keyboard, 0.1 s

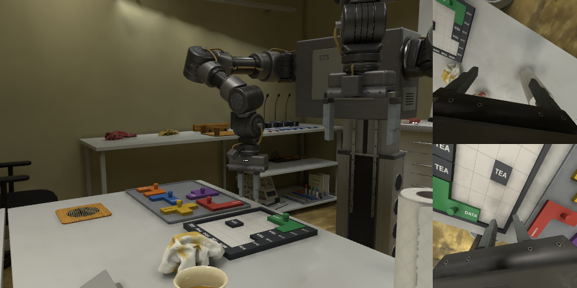R 94 296 1062, 0 100 0, -91 0 40, 34. L 270 81 684, 0 100 0, 70 0 -71, 110. Camera 1122, 0 13 99, 100 2 0

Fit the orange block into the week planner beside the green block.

R> a17 r1 w16
